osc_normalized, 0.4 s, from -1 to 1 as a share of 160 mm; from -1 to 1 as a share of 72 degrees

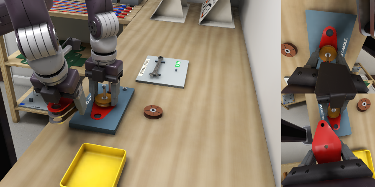R 373 -166 99, -5 41 -91, 100 10 -1, 68. L 403 -15 39, -1 0 -100, -100 0 1, 55. Base. Camera 725 -704 517, -25 82 -52, 95 32 4

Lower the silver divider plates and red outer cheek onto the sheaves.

[0.000, 0.000, 0.000, 0.000, 0.000, 0.000, -0.23, 0.004, -0.001, -0.042, 0.000, 0.000, 0.000, 0.05, 0.000, 0.000, 0.000]
